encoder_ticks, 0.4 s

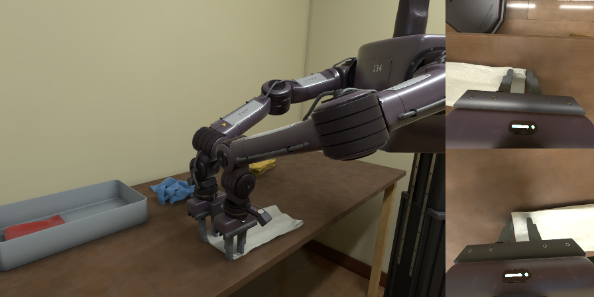R joints 78 -12 -120 32 -67 20 12, 557 15 814, -7 2 -100, -78 -62 5, 29. L joints 76 28 -103 83 -64 -7 93, 487 100 814, 0 -9 -100, 78 62 -6, 30. Torso joints 773. Base. Camera 539 782 1271, -2 -97 -25, -100 2 2
2940,1906,684,2415,1289,2275,2188,29,2909,2363,876,2991,1316,1964,3103,30,773,0,0,2048

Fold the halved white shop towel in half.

2933,1892,670,2388,1286,2294,2180,21,2908,2362,875,2988,1318,1962,3101,21,773,0,0,2048
